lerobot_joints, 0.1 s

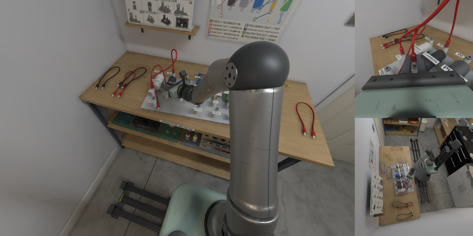R joints -28 32 2 114 136 45 -158, 548 415 923, 46 83 -31, 88 -48 1, 14. Torso joints 420. Base. Camera 2 173 1423, 56 19 -80, 32 -95 0
{"j1.pos": -27.8, "j2.pos": 32.5, "j3.pos": 2.2, "j4.pos": 114.1, "j5.pos": 135.8, "j6.pos": 44.6, "j7.pos": -157.9, "grip.pos": 12, "t1.pos": 420.2, "forward.pos": 0.0, "left.pos": 0.0, "turn_left.pos": 0.0}

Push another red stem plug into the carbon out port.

{"j1.pos": -27.8, "j2.pos": 33.4, "j3.pos": 2.1, "j4.pos": 114.3, "j5.pos": 137.0, "j6.pos": 46.3, "j7.pos": -159.0, "grip.pos": 0, "t1.pos": 420.3, "forward.pos": 0.0, "left.pos": 0.1, "turn_left.pos": 0.0}
